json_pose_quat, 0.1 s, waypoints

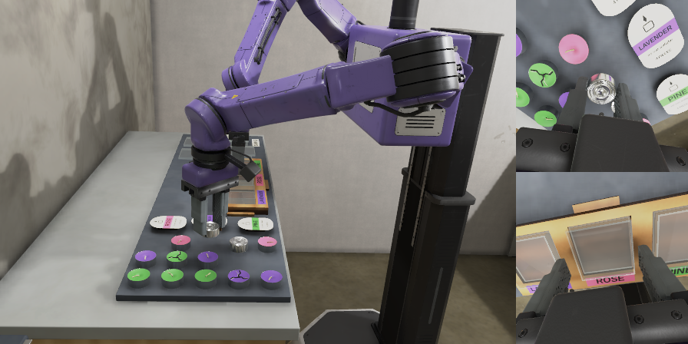R 436 29 73, 0 4 -100, -5 -100 -4, 86. L 502 333 63, 2 -3 -100, -77 -64 1, 35. Base. Camera 493 1081 454, -10 -93 -36, -100 9 4
{"right": {"position": [0.436, 0.029, 0.073], "rotation": [0.019, -1.000, 0.025, -0.002], "gripper": 0.086}, "left": {"position": [0.502, 0.333, 0.063], "rotation": [0.011, 0.904, -0.426, 0.014], "gripper": 0.035}, "base": [0.000, 0.000, 0.000]}

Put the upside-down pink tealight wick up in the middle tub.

{"right": {"position": [0.437, 0.030, 0.095], "rotation": [0.118, -0.993, 0.020, 0.000]}, "left": {"position": [0.501, 0.318, 0.103], "rotation": [0.074, 0.886, -0.451, 0.075], "gripper": 0.032}}
